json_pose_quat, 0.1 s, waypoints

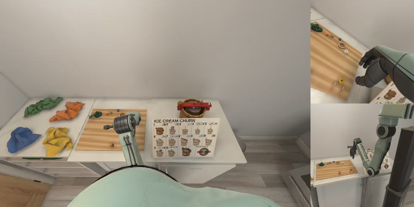R 514 -73 208, 0 -1 -100, 87 -50 0, 42, tips 19 26 149, 31 87 150, 8 87 150, -13 48 80. Base. Head -25 49. Camera 101 -33 872, 60 -28 -75, -43 -90 0
{"arm": {"position": [0.514, -0.073, 0.208], "rotation": [0.004, 0.865, 0.501, -0.004], "gripper": 0.042, "thumb": [0.019, 0.026, 0.149], "index": [0.031, 0.087, 0.150], "middle": [0.008, 0.087, 0.150], "ring": [-0.013, 0.048, 0.080]}, "base": [0.000, 0.000, 0.000], "head": [-0.443, 0.849]}

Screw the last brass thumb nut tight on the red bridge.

{"arm": {"position": [0.511, -0.053, 0.152], "rotation": [0.002, 0.846, 0.533, 0.000], "thumb": [0.019, 0.025, 0.149]}, "head": [-0.427, 0.849]}
